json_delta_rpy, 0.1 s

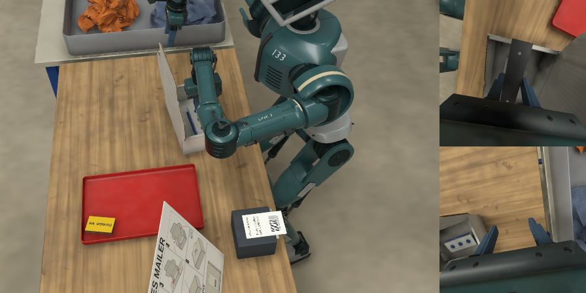R 364 -356 979, 26 -2 -97, -12 -99 -1, 65. L 327 -28 928, 0 1 -100, 100 0 0, 35. Base. Camera 614 1096 2112, -19 -61 -77, -96 29 0

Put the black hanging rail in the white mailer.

{"left": {"position": {"x": 0.7, "y": -13.3, "z": -15.5}, "grip": 0.21}}
